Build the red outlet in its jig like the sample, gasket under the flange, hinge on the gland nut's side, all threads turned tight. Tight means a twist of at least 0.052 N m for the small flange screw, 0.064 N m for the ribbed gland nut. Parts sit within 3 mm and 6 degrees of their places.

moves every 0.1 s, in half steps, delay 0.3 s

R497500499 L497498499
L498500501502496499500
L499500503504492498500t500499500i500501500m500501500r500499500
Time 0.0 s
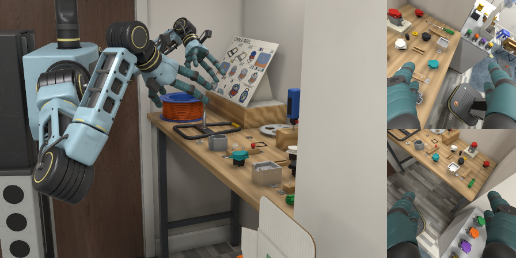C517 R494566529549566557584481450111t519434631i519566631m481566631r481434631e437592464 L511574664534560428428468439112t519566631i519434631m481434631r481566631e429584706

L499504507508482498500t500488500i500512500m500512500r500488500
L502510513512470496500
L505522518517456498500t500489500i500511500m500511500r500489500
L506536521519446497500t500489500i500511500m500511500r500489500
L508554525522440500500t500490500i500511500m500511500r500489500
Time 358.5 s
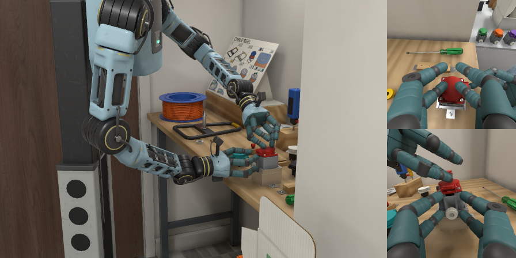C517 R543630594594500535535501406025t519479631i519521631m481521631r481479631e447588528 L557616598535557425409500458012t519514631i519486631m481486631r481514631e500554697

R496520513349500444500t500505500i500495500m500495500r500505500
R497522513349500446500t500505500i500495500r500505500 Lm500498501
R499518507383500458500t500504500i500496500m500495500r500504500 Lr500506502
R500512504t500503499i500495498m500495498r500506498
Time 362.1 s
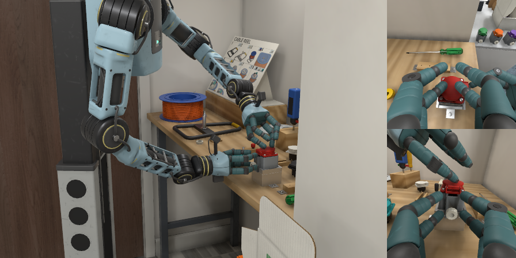C517 R542630595594500535534480408026t519479631i519521631m481521631r481479631e446588530 L557616598535557425409500458012t519514631i519486631m481486631r481514631e500554697

R498522510355500448500t500506500
R500512504421500473500i500495500m500495500r500505500 Lr500505501
R502498499509500504500t500503499i500496499m500495498r500504499
R504486494586500533500t500506497i500490496m500487495r500511496
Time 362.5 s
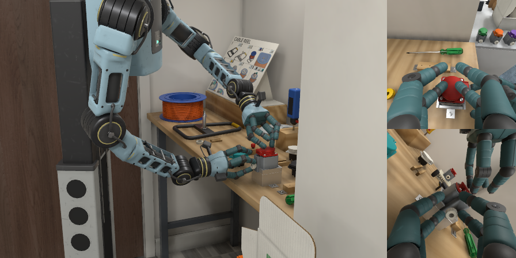C517 R542633598594500535516413454019t519483631i519518631m481518631r481481631e444587538 L557616598535557425409500458012t519514631i519486631m481486632r481514632e500554697

R505482488629500547500t500501500i500499500m500497499r500503500 Lm500498500
R505482484645500552500t500499501i500501501m500497500r500504500
R505486479651500554500
R508490476651500556500m500496499r500505499
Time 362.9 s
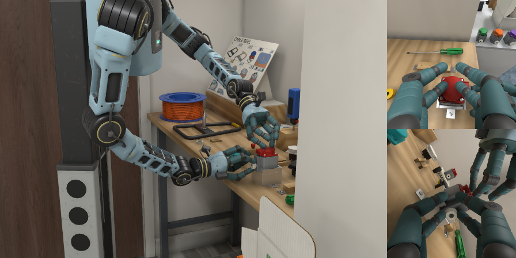C517 R542633598594500534517412455007t519488630i519512629m481516631r481483631e444587540 L557616598535557425409500458012t519514631i519486631m481486632r481514631e500554697

R510494475653500555500m500495499
R510500475653500555500m500494499r500506499
R510506475653500555500m500494498
R509512478651500556500m500493498r500506498
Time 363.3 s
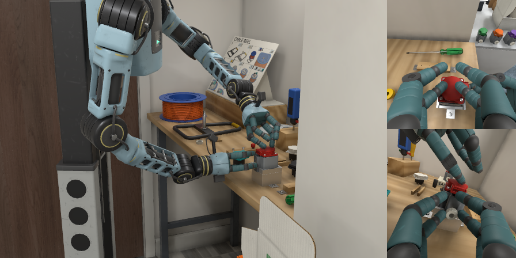C517 R543631595594500535534477409012t519486631i519514631m481517632r481483632e445588532 L557616598535557425409500458012t519514631i519486631m481486631r481514631e500554697

R507516479651500556500t500496500i500503500m500496498r500503498
R507520483651500556500t500493500i500507500m500500498r500499498
R504522487646500554500m500501497r500498498
R503512492580500529500m500501498r500498498
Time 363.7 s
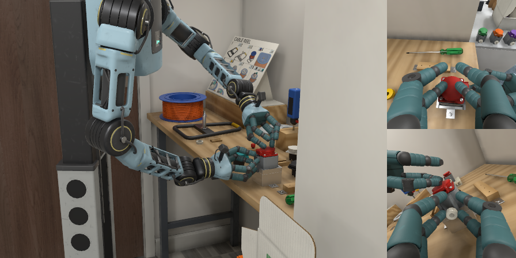C517 R544631591594500535528559424012t519486631i519514631m481517632r481483632e450589525 L557616598535557425409500458012t519514631i519486631m481486631r481514631e500554697

R499498498492500497500m500501498r500498499
R496486504415500469500m500502500r500498500 Lm500499501
R494482510371500453500m500502501r500498501
R491482513356500445500
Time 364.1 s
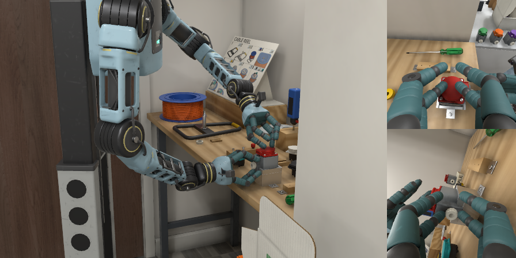C517 R545634590594500535509597477025t519479631i519521631m481518630r481481630e456589521 L557616598535557425409500458012t519514631i519486631m481486631r481514631e500554697

R490486516350500443500m500501501 Lm500499500
R489490519349500444500
R491494522349500444500
R491500522349500444500
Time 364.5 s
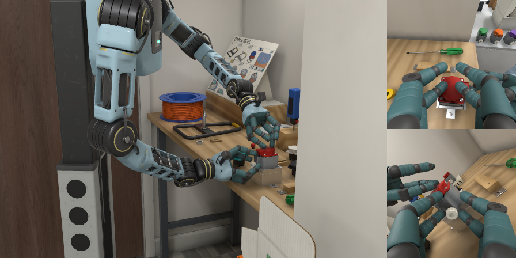C517 R544631591594500535528561426026t519479631i519521631m481521631r481479631e452589523 L557616598535557425409500458012t519514631i519486631m481486631r481514631e500554697

R491506522349500444500
R492512520349500444500
R494516519349500444500t500504500i500497500m500497500r500503500
R496518515349500444500t500505500i500495500m500496500r500504500
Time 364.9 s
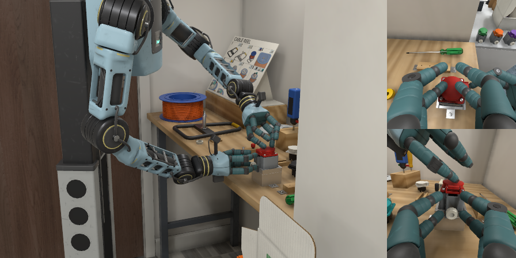C517 R543630595594500535534480408026t519479631i519521631m481521631r481479631e446588530 L557616598535557425409500458012t519514631i519486631m481486631r481514631e500554697

R499520512354500446500t500505500m500496500r500504500 Lm500500501
R500512504420500471500t500504500i500495500m500496500r500504500e503498519
R500500500506500504500t500502499i500498499m500498499r500502499e503502492
R503486492586500533500t500505498i500492497m500491497r500509497 Lr500505502
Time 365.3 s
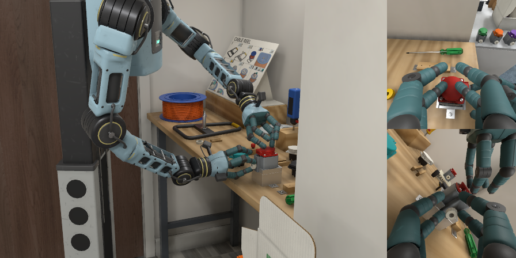C517 R542633598594500535517413454019t519483631i519518631m481518631r481481631e444587538 L557616598535557425409500458012t519514631i519486631m481486631r481514631e500554697

R504482487629500547500t500509496i500486494m500484494r500516494
R504482482646500554500t500510495i500484493m500482492r500518492
R505486479651500556500t500507497i500489495m500483493r500517493
R506490477651500556500t500502499i500497498m500486494r500514494 Lm500499500
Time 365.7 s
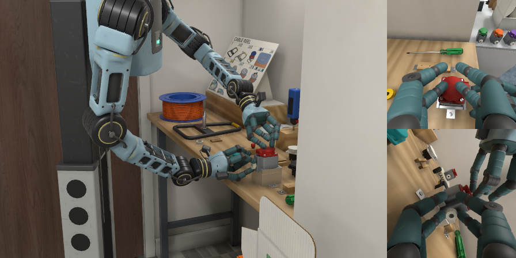C517 R542633598594500535517412455009t519487630i519513629m481517631r481483631e444587539 L557616598535557425409500458012t519514631i519486631m481486631r481514631e500554697

R507494474651500556500t500495502i500507503m500496499r500504499
R507500474651500556500t500494502i500509503m500498499r500502499 Lr500504502
R508506476653500555500t500496502i500507503m500496499r500504499
R506512477653500555500t500502499i500498499m500490496r500510496
